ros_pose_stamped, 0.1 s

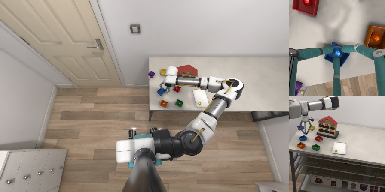R 485 -248 88, 0 0 -100, -65 76 0, 18, tips 0 -15 199, 14 8 199, -13 7 199. Base. Camera 32 -15 1153, 36 -3 -93, -9 -100 0
pose: {position: {x: 0.4852, y: -0.2482, z: 0.0881}, orientation: {x: 0.344, y: -0.939, z: 0.002, w: 0.002}}
gripper: {position: 0.0182}
thumb: {thumb_x: 0.0000, thumb_y: -0.0148, thumb_z: 0.1990}
index: {index_x: 0.0142, index_y: 0.0084, index_z: 0.1992}
middle: {middle_x: -0.0133, middle_y: 0.0074, middle_z: 0.1994}
base: {forward: 0.0000, left: 0.0000, turn_left: 0.000}

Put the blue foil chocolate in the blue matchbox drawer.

pose: {position: {x: 0.4956, y: -0.2154, z: 0.0818}, orientation: {x: 0.344, y: -0.939, z: 0.000, w: 0.000}}
gripper: {position: 0.0033}
thumb: {thumb_x: 0.0000, thumb_y: -0.0085, thumb_z: 0.1971}
index: {index_x: 0.0061, index_y: 0.0033, index_z: 0.1964}
middle: {middle_x: -0.0049, middle_y: 0.0023, middle_z: 0.1962}
base: {forward: 0.0001, left: -0.0002, turn_left: 0.000}
